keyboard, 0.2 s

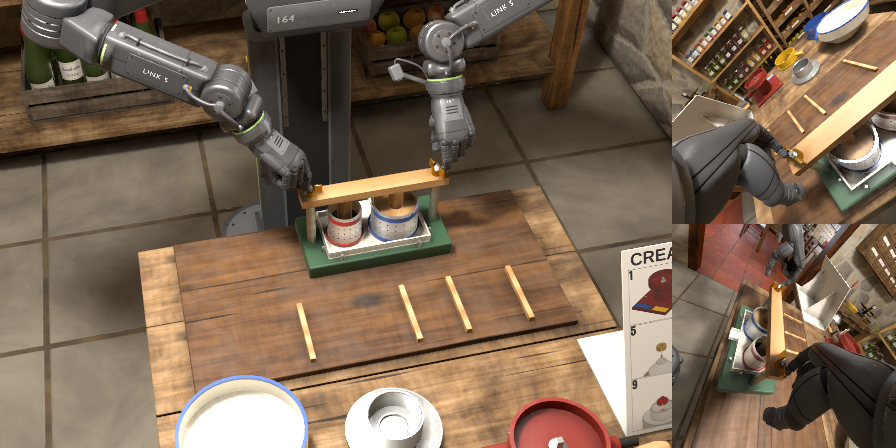R -91 1077 1140, -8 100 3, 95 8 -30, 30, tips 13 12 104, 12 73 105, 5 36 62, -8 34 55, -18 33 50. L 178 1077 1205, -2 100 9, -24 -9 97, 24, tips 13 -12 104, 12 -61 105, 5 -37 62, -8 -34 56, -18 -33 50. Base. Camera 1258, 0 72 70, 100 0 0

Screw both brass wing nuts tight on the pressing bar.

R> d5 w7 q2 x3 index 0 -1 0 L> a8 f1 s2 z3 index 1 -2 0
